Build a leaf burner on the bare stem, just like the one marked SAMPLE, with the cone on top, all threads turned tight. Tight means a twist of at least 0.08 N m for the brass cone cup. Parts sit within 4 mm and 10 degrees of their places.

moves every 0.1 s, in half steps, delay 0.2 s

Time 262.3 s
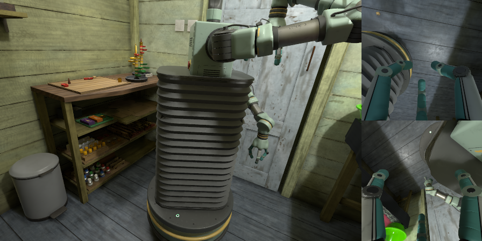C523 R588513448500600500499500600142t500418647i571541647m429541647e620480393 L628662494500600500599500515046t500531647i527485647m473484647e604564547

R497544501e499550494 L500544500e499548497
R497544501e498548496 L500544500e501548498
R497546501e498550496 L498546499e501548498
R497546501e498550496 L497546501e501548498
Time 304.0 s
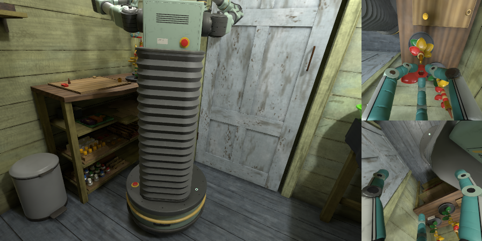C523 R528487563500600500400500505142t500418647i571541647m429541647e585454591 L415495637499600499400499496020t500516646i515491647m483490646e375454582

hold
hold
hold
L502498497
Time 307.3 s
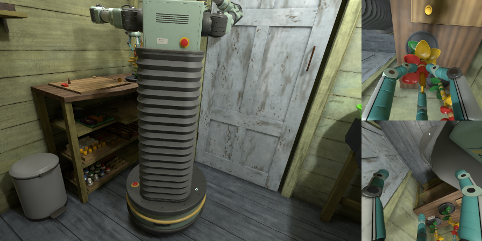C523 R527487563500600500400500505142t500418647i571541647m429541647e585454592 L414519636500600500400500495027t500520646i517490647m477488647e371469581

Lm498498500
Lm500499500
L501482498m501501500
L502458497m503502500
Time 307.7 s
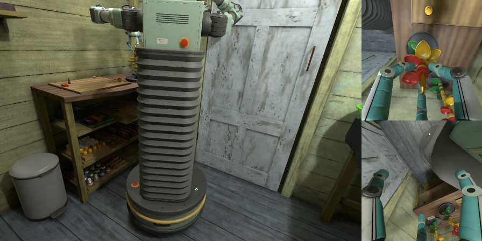C523 R527487563500600500400500505142t500418647i571541647m429541647e585454591 L414519636500600499400500495038t500525646i522487647m474485646e371469581

L501430498
L498410496
L479408496
L452422493
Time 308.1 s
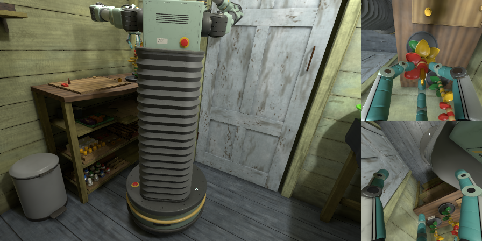C523 R527487563500600500400500505142t500418647i571541647m429541647e585454591 L414515636500600499400500495037t500526646i522487647m476486646e371466581

L416446490500498500500
L382474487500494500500
L362504484500490500500
L361536483500488500500
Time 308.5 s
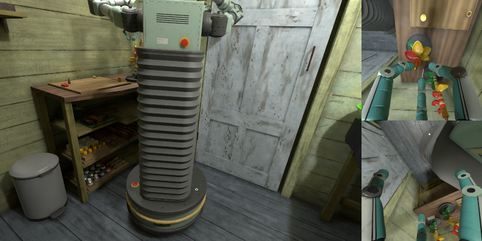C523 R528487563500600500400500505142t500418647i571541647m429541647e585454591 L406499636500600499400500495036t500525646i522487647m477487646e370457577

L371562482502488501500
L383584486501486503500
L394598486501486503500
L403608487500484500500
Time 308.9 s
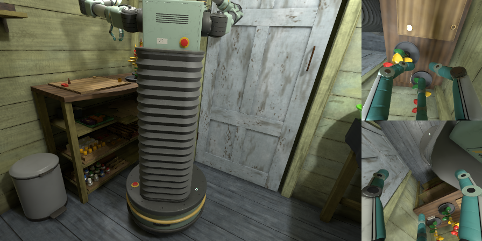C523 R527487563500600500400500505142t500418647i571541647m429541647e585454591 L381504633501600500401501488036t500526646i522487647m477487646e361461567

L409612486500486500500
L412616485502486501500
L412616485502486501500
L412616485502484501500
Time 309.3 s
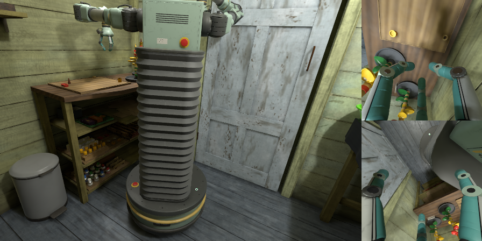C523 R527487563500600500400500505142t500418647i571541647m429541647e585454591 L362524631501600499402501478036t500526646i522487647m477487646e356471561

L416610486502486501500
L425602487502490501500
L436588489502494501500
L446572491
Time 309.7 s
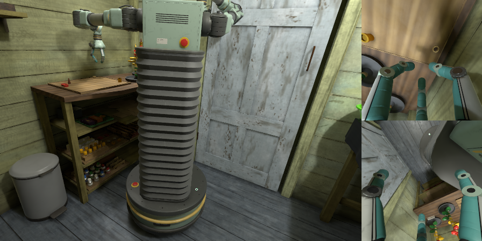C523 R527487563500600500400500505142t500418647i571541647m429541647e585454591 L347544629501600499404501470036t500526646i522487647m477487646e355480560

L462550492
L482524495
hold
hold
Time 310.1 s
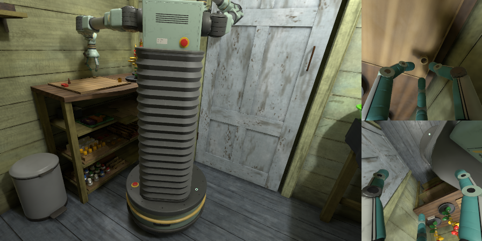C523 R527487563500600500400500505142t500418647i571541647m429541647e585454591 L334561628501600500406501467036t500526646i522487647m477487646e357487563

hold
hold
L502512497
L502528497
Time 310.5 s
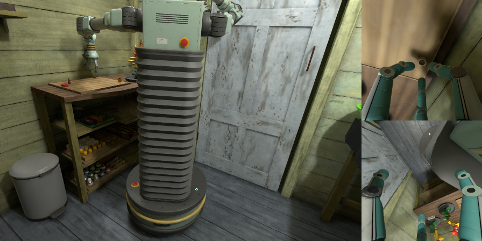C523 R527487563500600500400500505142t500418647i571541647m429541647e585454591 L333562628501600500406501467036t500526646i522487647m477487646e357487563

L502540497
L502542497502498501500
L502536497
L504528498
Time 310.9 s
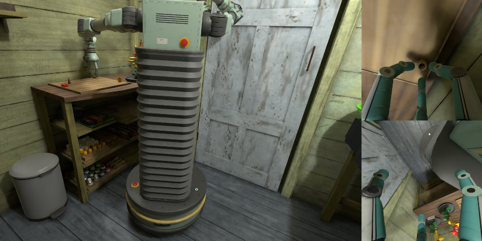C523 R527487563500600500400500505142t500418647i571541647m429541647e585454591 L333567628501600500406500467036t500526646i522487647m477487646e358489564

L504514498500500500500
hold
hold
hold
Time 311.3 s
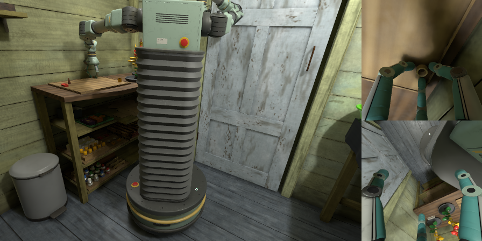C523 R527487563500600500400500505142t500418647i571541647m429541647e585454591 L333574628500600500406500466036t500526646i522487647m477487646e359493565

hold
hold
L502494497
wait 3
Lt500496500i496502500m503502500
Lt500495500
Li496503500m504502500
Lt500495500i496503500m504502500
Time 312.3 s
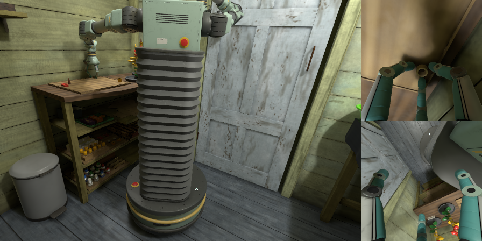C523 R527487563500600500400500505142t500418647i571541647m429541647e585454591 L333573628500600500406500466036t500525646i522487647m477487646e359493565

Lt500495500i496503500m504502500
Lt500495500i495502500m504502500
Lt500499500i498501500m501500500
Lt500497498i494503497m505503498
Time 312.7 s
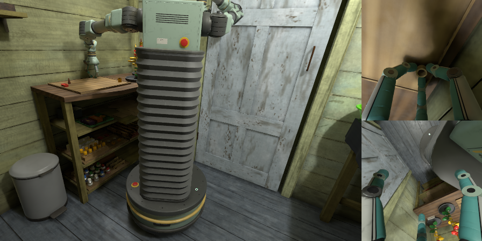C523 R527487563500600500400500505142t500418647i571541647m429541647e585454591 L333573628500600500406500466024t500519647i517490647m482489646e359493565

Lt500493496i490506494m509505495
Lt500491496i489507494m511507494
hold
Li490505495
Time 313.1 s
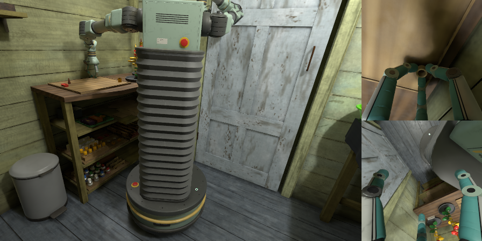C523 R527487563500600500400500505142t500418647i571541647m429541647e585454591 L333573628500600500406500466021t500518646i515491646m482490646e359493565

hold
hold
L502474497
L504450498
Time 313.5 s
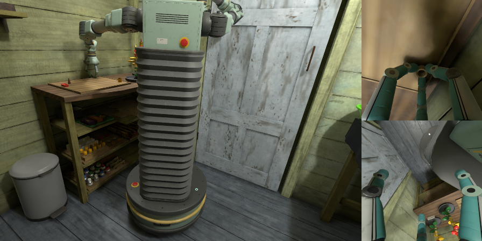C523 R527487563500600500400500505142t500418647i571541647m429541647e585454591 L333573628500600500406500466021t500517646i515491646m483490646e359493565

L508420498
L520400499
L544382502500502500500
L568372506500504500500
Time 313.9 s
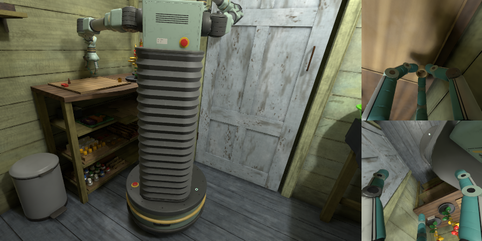C523 R527487563500600500400500505142t500418647i571541647m429541647e585454591 L334564628500600500406500466021t500517646i515491646m483490646e357489563

Re503502499 L587370509500506500500e496444495
L596370510500508500500
L599370510498508499500
L599370510498508499500
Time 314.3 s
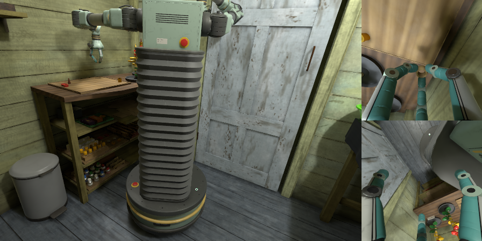C523 R527487563500600500400500505142t500418647i571541647m429541647e585455591 L346541629500600501405500469021t500517646i515491646m483490646e354479558

L601368511498508499500
L601370511500508500500
L608378511500508500500
L618388510498508499500
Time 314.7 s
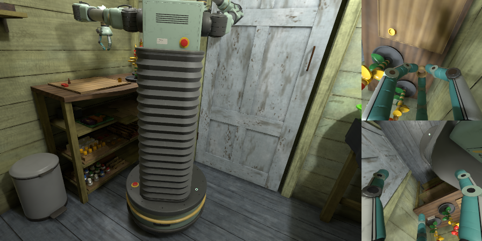C523 R527487563500600500400500505142t500418647i571541647m429541647e585455591 L364517631500600501403500474021t500517646i515491646m483490646e356469561

L631410512498508499500
L642432514498508499500
L643460515
L637478513500504500500
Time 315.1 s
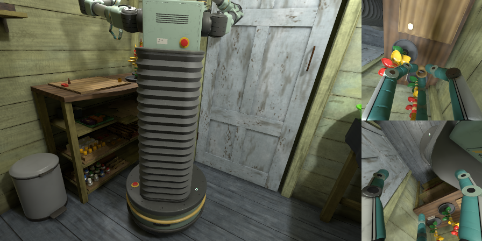C523 R527487563500600500400500505142t500418647i571541647m429541647e585454591 L386498634500600500402500479021t500517646i515491646m483490646e362459568

L616492509
L592496505
L555498503
hold
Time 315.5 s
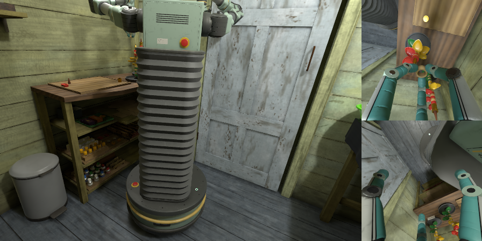C523 R527487563500600500400500505142t500418647i571541647m429541647e585454591 L408495636499600500402500481021t500517646i515491646m483490646e372455579

hold
hold
hold
hold
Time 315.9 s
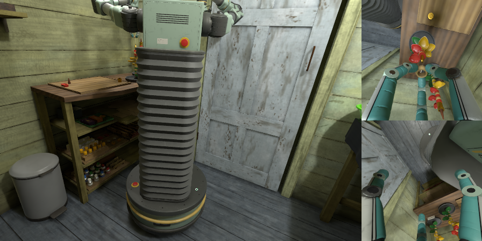C523 R527487563500600500400500505142t500418647i571541647m429541647e585454591 L415495637500600500402500481021t500517646i515491646m483490646e375455582

hold
L501498498
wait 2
L501514496
L499528494
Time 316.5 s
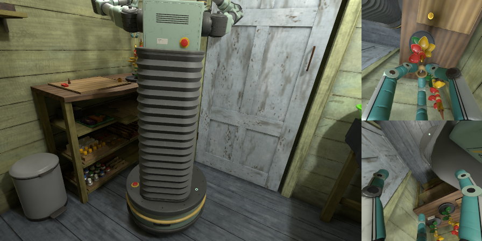C523 R527487563500600500400500505142t500418647i571541647m429541647e585454591 L415495637500600500402500481021t500517646i515491646m483490646e375456582

L501542496
L501544498
L501548498
L501548498
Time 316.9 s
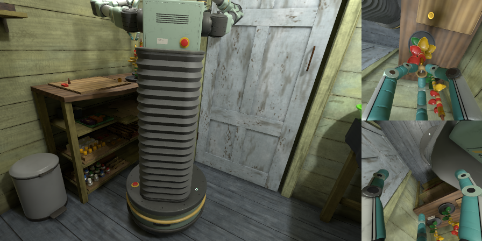C523 R527487563500600500400500505142t500418647i571541647m429541647e585454591 L414500637500600500402500481021t500517646i515491646m483490646e373459582

L502546497
L502544497
L502536497
L502528497
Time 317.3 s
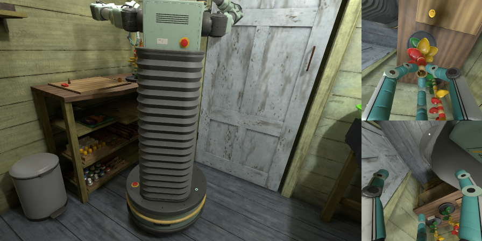C523 R527487563500600500400500505142t500418647i571541647m429541647e585454591 L414510637500600500402500481021t500517646i515491646m483490646e372464582

L502518497
L501512496
hold
hold
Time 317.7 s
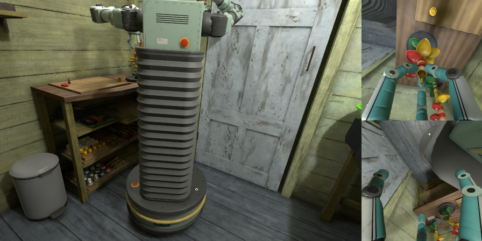C523 R527487563500600500400500505142t500418647i571541647m429541647e585454591 L414515637500600500402500481021t500517646i515491646m482490646e371468582

hold
Lt499494498i493504497m508504497
Lt500498499i498502499m503502499
Lt500501500i501500500m499500500
Lt500502500i502499500m498499500
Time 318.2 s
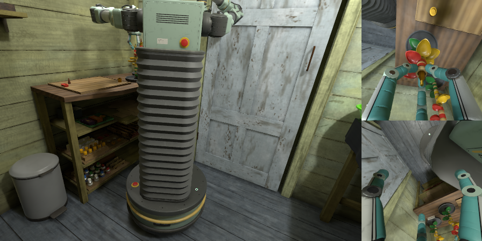C523 R527487563500600500400500505142t500418647i571541647m429541647e585454591 L414516637500600500402500481021t500517646i515491646m482490646e371469582

L501498498t500503500i503498500m498499500
Lt500504500i504498500m497498500
Lt500509500i507496500m493496500
Lm495497500
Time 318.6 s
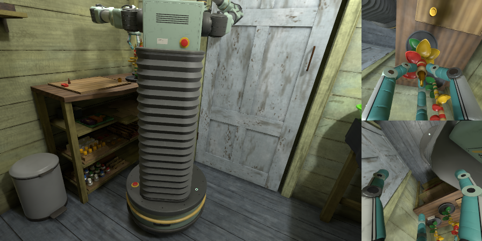C523 R527487563500600500400500505142t500418647i571541647m429541647e585454591 L414516637500600500402500481026t500520646i517490646m479488647e371469582

Li505497500m498499500
Lt500502500
L502492497m501500500
L502470497
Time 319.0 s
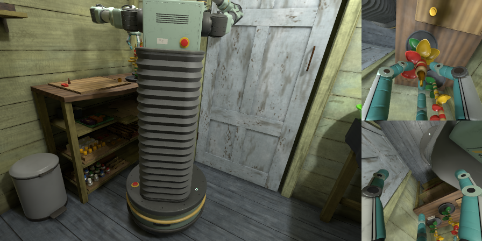C523 R527487563500600500400500505142t500418647i571541647m429541647e585454591 L414516637500600500402500481040t500528646i524486646m475486647e371469582

L501442496
L493420488
L484412477
L457426453
